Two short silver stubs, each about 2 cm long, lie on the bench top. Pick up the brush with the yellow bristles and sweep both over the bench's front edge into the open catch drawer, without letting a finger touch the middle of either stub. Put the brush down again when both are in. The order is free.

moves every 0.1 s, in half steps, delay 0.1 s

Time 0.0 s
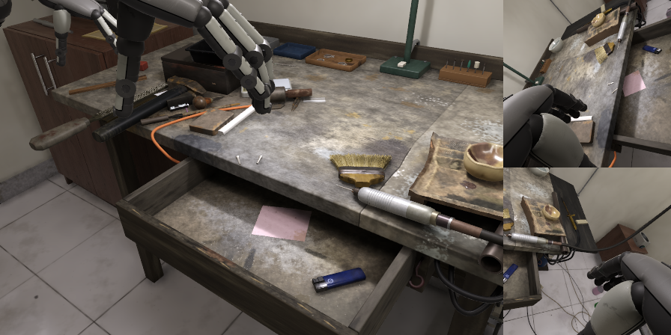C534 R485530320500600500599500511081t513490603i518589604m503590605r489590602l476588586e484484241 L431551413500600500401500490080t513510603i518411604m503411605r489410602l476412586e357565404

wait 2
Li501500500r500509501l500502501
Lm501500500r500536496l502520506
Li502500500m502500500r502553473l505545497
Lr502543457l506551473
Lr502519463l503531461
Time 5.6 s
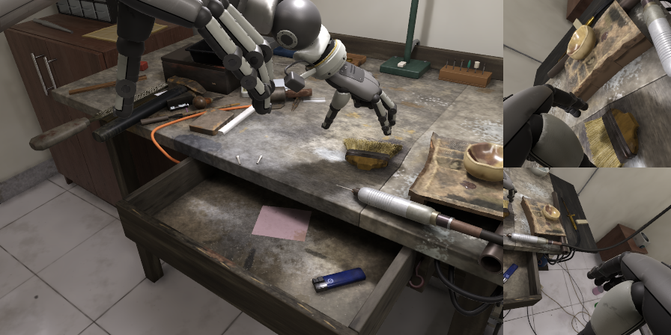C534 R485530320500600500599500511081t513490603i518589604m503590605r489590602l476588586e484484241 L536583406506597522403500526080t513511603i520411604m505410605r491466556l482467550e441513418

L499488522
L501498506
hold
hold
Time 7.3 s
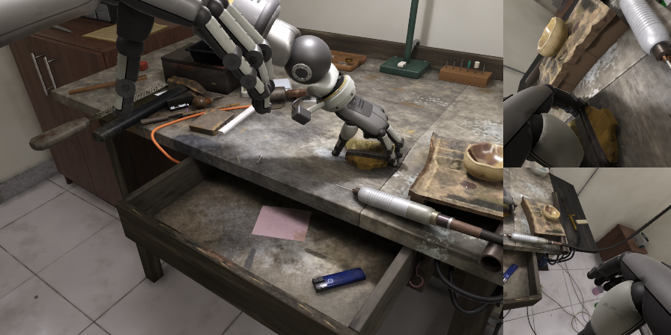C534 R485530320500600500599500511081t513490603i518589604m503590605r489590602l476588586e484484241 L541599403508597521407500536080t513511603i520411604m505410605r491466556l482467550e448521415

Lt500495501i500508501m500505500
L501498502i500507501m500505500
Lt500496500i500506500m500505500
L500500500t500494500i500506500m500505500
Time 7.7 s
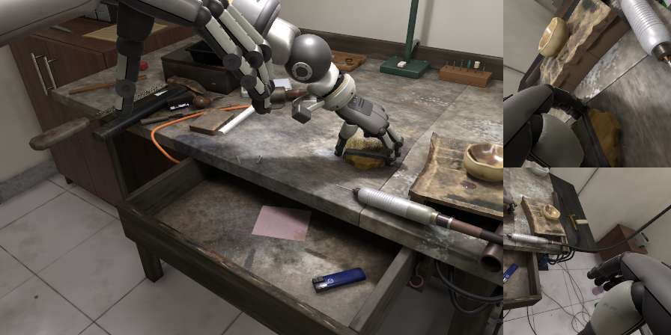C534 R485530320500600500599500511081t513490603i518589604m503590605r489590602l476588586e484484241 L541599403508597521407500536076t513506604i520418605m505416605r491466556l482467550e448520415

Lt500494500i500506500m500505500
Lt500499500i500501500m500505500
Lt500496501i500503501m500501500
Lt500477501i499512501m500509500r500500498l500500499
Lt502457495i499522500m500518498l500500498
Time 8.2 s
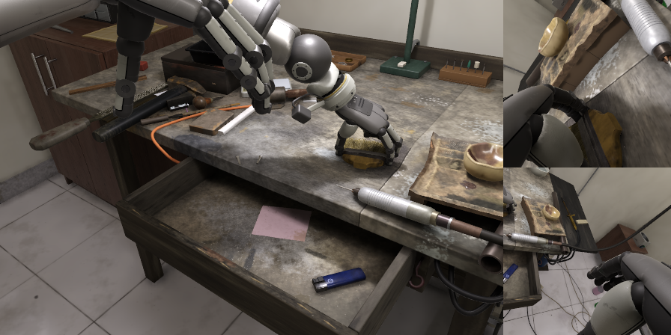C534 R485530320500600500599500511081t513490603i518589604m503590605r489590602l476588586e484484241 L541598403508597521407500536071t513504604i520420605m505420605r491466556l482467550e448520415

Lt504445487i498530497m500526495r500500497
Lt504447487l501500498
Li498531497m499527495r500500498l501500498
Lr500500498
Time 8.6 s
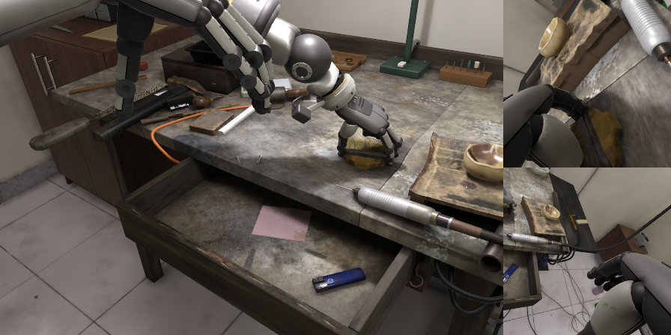C534 R485530320500600500599500511081t513490603i518589604m503590605r489590602l476588586e484484241 L541598403508597521407500536067t513500605i520420605m506420605r492466553l482467548e448520415

L500498500r500500498l500500498
L501482502495502504500
L498462505488504508500r500500498l500500498
L483454510481508511500
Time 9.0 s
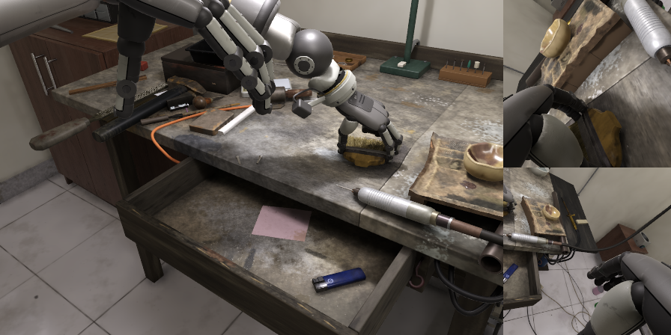C534 R485530320500600500599500511081t513490603i518589604m503590605r489590602l476588586e484484241 L541596404506598519407499537067t513500605i520420605m505420605r492467551l482467546e447520415

L463460515474510515500r500499498l500499498
L448470520470510516500
L440478524470512516500
L436482524471512518500r500499499l500499499
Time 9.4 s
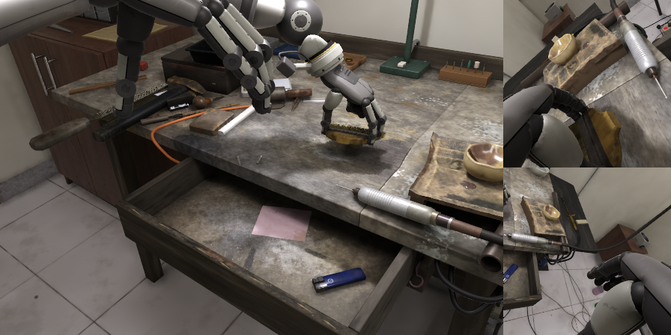C534 R485530320500600500599500511081t513490603i518589604m503590605r489590602l476588586e484484241 L532588407496600499410497544067t513500605i520420605m505420605r492466549l482466544e440522420

L434482524469512519500
L434484524468512517500
L434488524468512517500
L434496524471510518500r500499499
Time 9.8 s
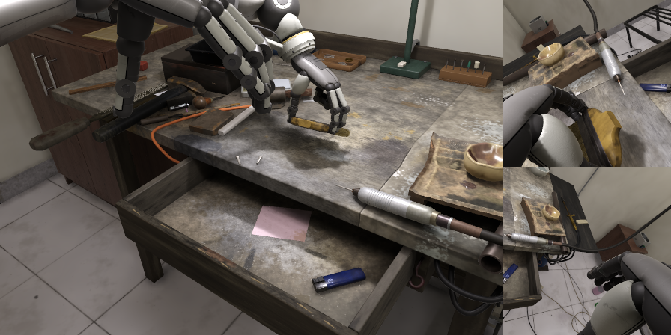C534 R485530320500600500599500511081t513490603i518589604m503590605r489590602l476588586e484484241 L517584411482596477415497553067t513500605i520420605m505420605r492465548l482465543e433524423

L434504524471510518500
L436508524471512518500
L441510521475510516500
L455508517480508514500
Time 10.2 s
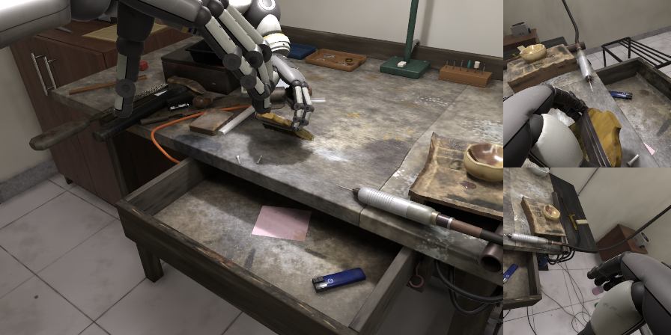C534 R485530320500600500599500511081t513490603i518589604m503590605r489590602l476588586e484484241 L502585415468585459420499560067t513500605i520420605m505420605r492464547l482465543e429527425

L468504513486506509500
L485502505
L494502501498500501500
hold
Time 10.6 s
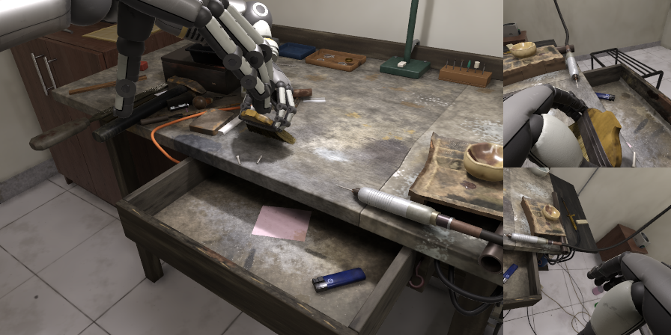C534 R485530320500600500599500511081t513490603i518589604m503590605r489590602l476588586e484484241 L496585417462580453422500563067t513500605i520420605m505420605r492464547l482465543e429529425

hold
L497510495501500502500
L492522488
L488526484
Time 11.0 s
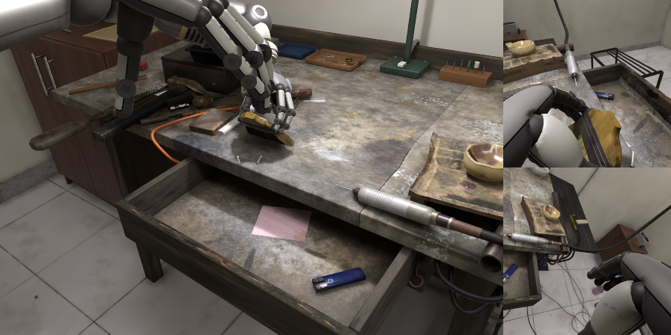C534 R485530320500600500599500511081t513490603i518589604m503590605r489590602l476588586e484484241 L496587416462580453422500563067t513500605i520420605m505420605r492464547l482465543e428529425

L484522481
L477512471e473490508
L469504462e461484512
L457500447e444488513
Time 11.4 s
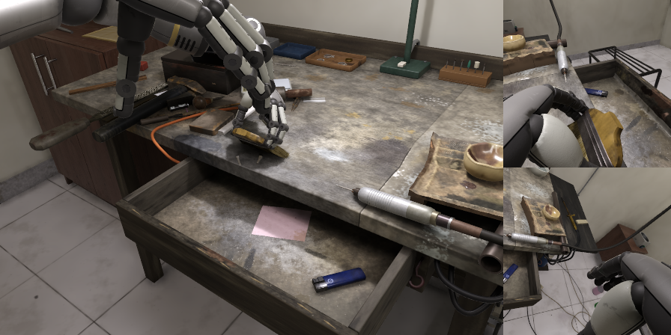C534 R485530320500600500599500511081t513490603i518589604m503590605r489590602l476588586e484484241 L492591411462580454422500563067t513500605i519420605m505420605r492464547l482465543e424529426

L445502435
L437500423
L433498419t503448487
L446486433
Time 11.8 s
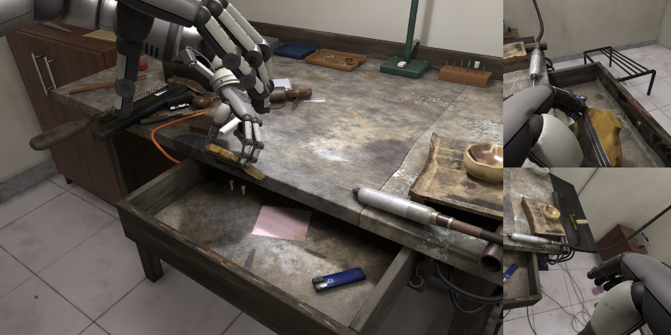C534 R484530320500600500599500511081t513490603i518589604m503590605r489590602l476588586e483484241 L480591396462580454422499563067t513500605i519420605m505420605r492464547l482465543e410528429

L463472454
L478464473
L490464487
L497478495
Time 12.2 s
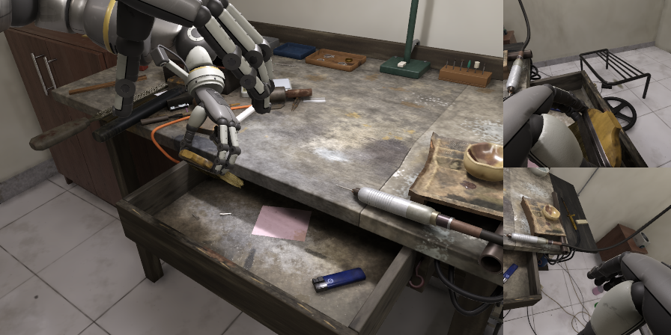C534 R485530320500600500599500511081t513490603i518589604m503590605r489590602l476588586e483484241 L472585387462580453422500563067t512500605i519420605m505420605r492464547l482465543e399529429

hold
hold
L517498503506498499500
L534498506514496498500
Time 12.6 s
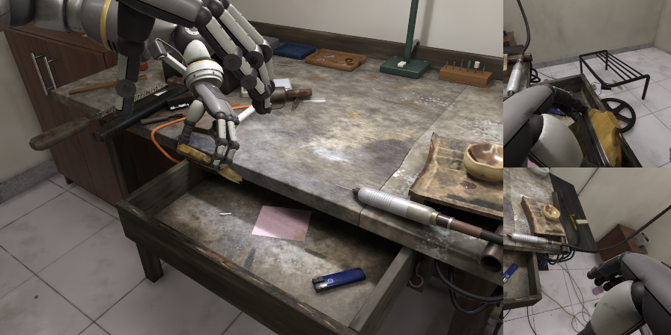C534 R485530320500600500599500511081t513490603i518589604m503590605r489590602l476588586e483484241 L472583387462580454422499563067t512500605i519420605m505420605r492464547l482465543e397529429

L554496507521494497500
L569494510527492496500
L576494511532492494500
L578496510532492494500
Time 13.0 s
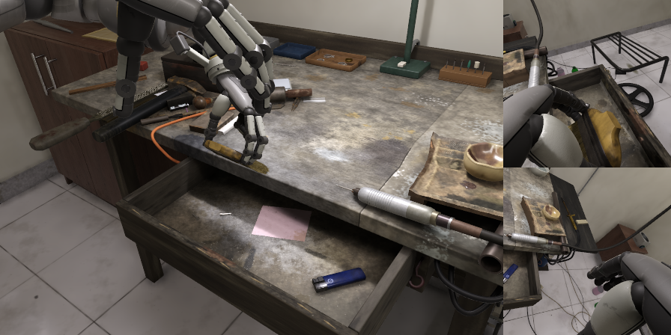C534 R485530320500600500599500511081t513490603i518589604m503590605r489590602l476588586e483484241 L485583389466588467419491558067t512500605i519420605m505420605r492464547l482465543e406527429

L578496510532492494500
L578496512532490494500
L581500513531490490500
L583506512528490485500
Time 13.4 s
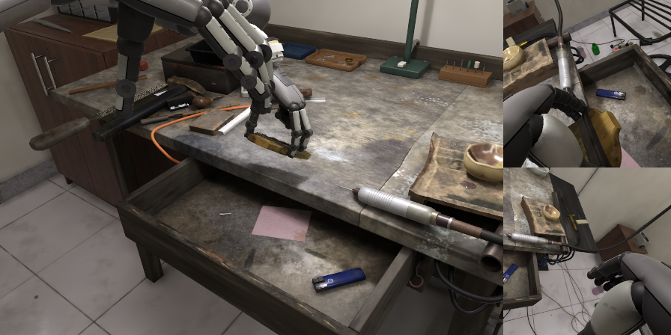C534 R485530320500600500599500511081t513490603i518589604m503590605r489590602l476588586e483484241 L503582393472595487415481549067t512500605i519420605m505420605r492464547l482465543e420521427

L583510512524488480500
L584512514519488475500
L582514514518488474500
L582518514518488474500
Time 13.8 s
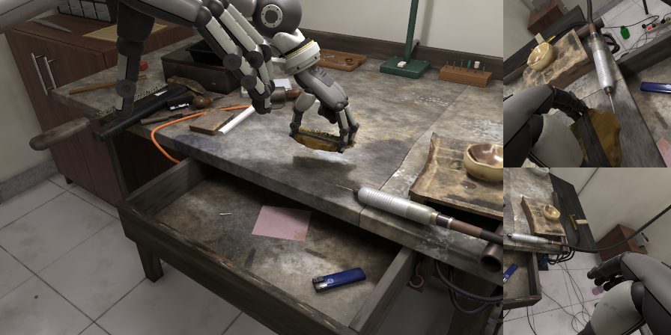C534 R485530320500600500599500511081t513490603i518589604m503590605r489590602l476588586e483484241 L521585396487599502408488538067t512500605i519420605m505420605r492464547l482465543e432518423

L577526512519488475500
L567534510517490479500
L545540505511494486500
L521544503506496493500
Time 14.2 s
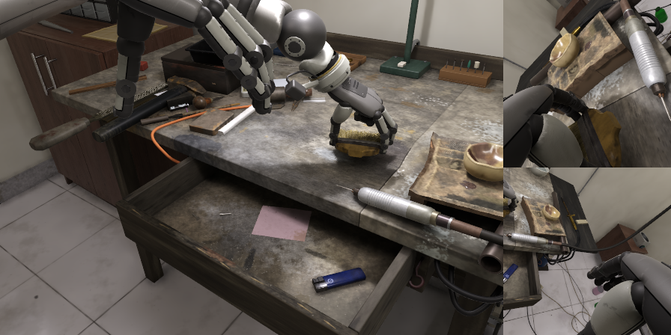C534 R485530320500600500599500511081t513490603i518589604m503590605r489590602l476588586e483484241 L538591399503599514405499530067t512500605i519420605m505420605r492464547l482465543e443517418

L507538501503498496500
L501528502
L499516503
L500504500
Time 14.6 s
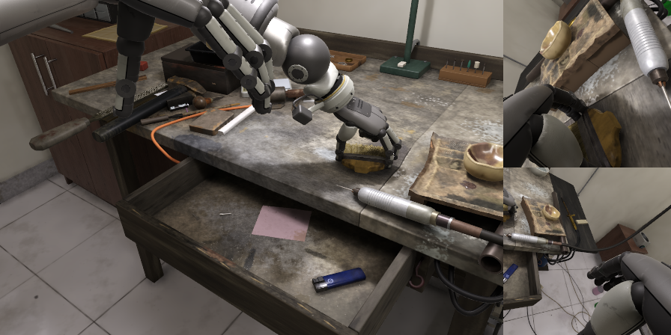C534 R485530320500600500599500511081t513490603i518589604m503590605r489590602l476588586e483484241 L539598399505599516404500529067t512500605i519420605m505420605r492464547l482465543e447520416

hold
hold
L500502500t503460494i499524499m500521498
L500504500t501486501i500508501m500507500
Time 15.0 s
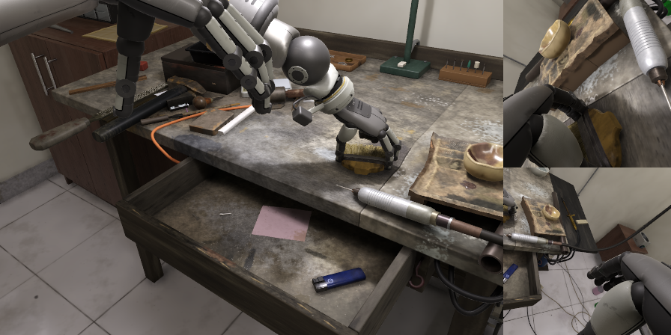C534 R485530320500600500599500511081t513490603i518589604m503590605r489590602l476588586e483484241 L539598399505599516404500529067t512500605i520420605m505420605r492464547l482465543e447520415

Lt500501500i500499500m500499500e499508503
L500500500
L500494500i500499500m500499500
L500484500t500499500i500499500m500499500
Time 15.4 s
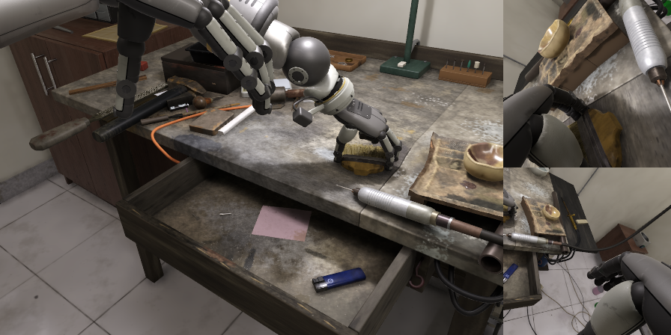C534 R485530320500600500599500511081t513490603i518589604m503590605r489590602l476588586e484484241 L539599399505599516404500529072t512503604i520419605m505419605r492464547l482465543e447521416

L500466500t500501500i500497500m500497500
L499450498t500506499i500493499m500493500r500500501l500500501
L492434493t501507499m500493500r500501503l500501502
L484424481r500503504l501502505
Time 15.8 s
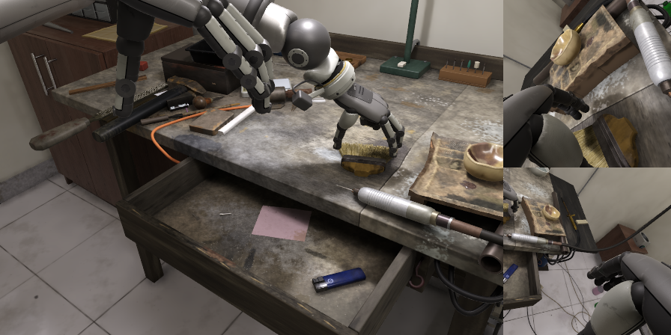C534 R485530320500600500599500511081t513490603i518589604m503590605r489590602l476588586e484484241 L539590399505599516404500529080t512507604i520413604m505413605r492464548l482465543e445518417

L472422464r500501505
L460430453l500500503
L459438451r500500503l500500501
L463446454l500500501e476488509
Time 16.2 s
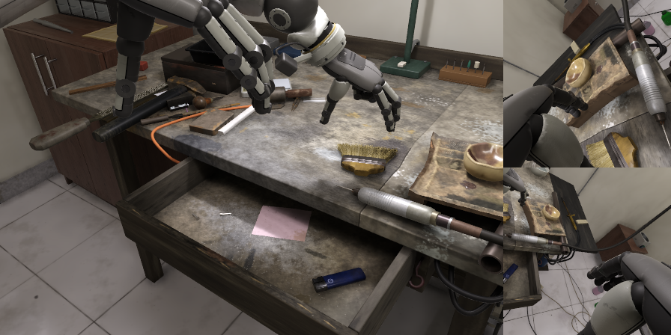C534 R485530320500600500599500511081t513490603i518589604m503590605r489590602l476588586e484484241 L532574391505599516404500529080t513510603i520411604m505410605r492466553l482467548e439511419

L472458464r500500502l500500501e483492506
L480472476l500500502
L490484487
hold
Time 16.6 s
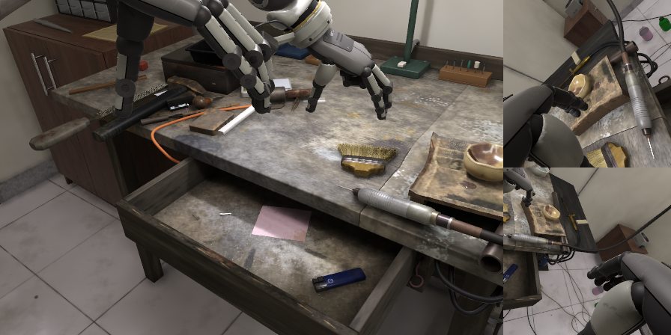C534 R484530320500600500599500511081t513490603i518589604m503590605r489590602l476588586e483484241 L527566384505599516404500529080t513510603i520411604m505410605r492466555l482467550e434509420

hold
hold
hold
hold
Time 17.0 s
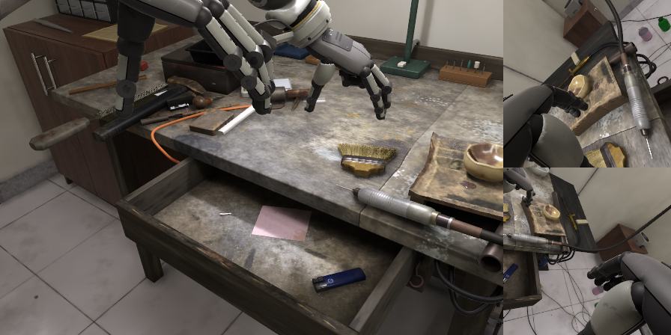C534 R485530320500600500599500511081t513490603i518589604m503590605r489590602l476588586e484484241 L527566384505599516404500529080t513510603i520411604m505410605r492466555l482467550e434509420

hold
hold
hold
hold
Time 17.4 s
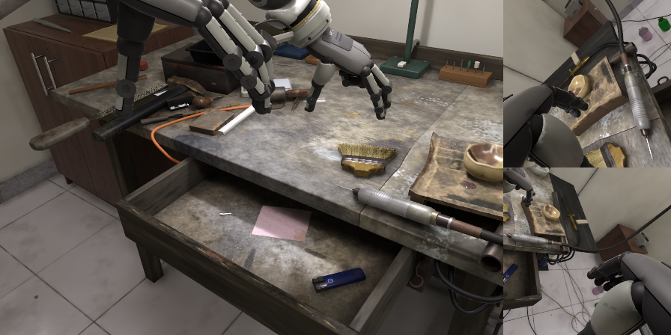C534 R485530320500600500599500511081t513490603i518589604m503590605r489590602l476588586e484484241 L527566384505599516404500529080t513510603i520411604m505410605r492466555l482467550e434508420

hold
hold
hold
hold
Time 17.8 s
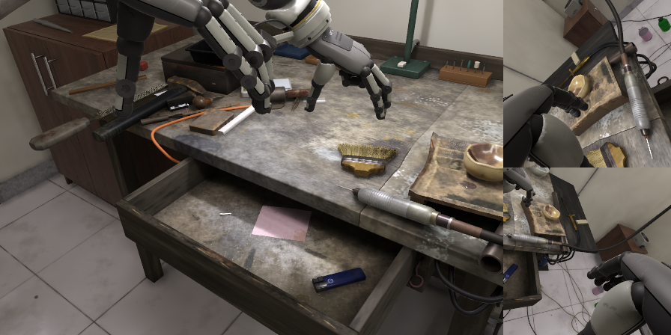C534 R485530320500600500599500511081t513490603i518589604m503590605r489590602l476588586e484484241 L527566384505599516404500529080t513510603i520411604m505410605r492466555l482467550e434508420

done
